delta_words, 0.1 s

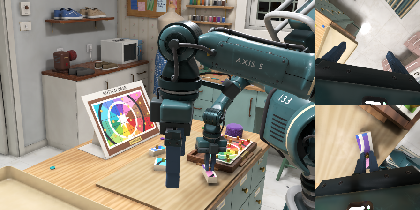R 217 645 1274, 0 100 0, 99 0 15, 10. L 38 279 565, 0 100 0, -14 0 -99, 110. Base. Camera 1569, 1 30 96, 100 -2 0

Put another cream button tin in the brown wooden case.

R right 2 up 34 away 12 tipnear 1 ccw 3 close 10 L right 0 B500500500
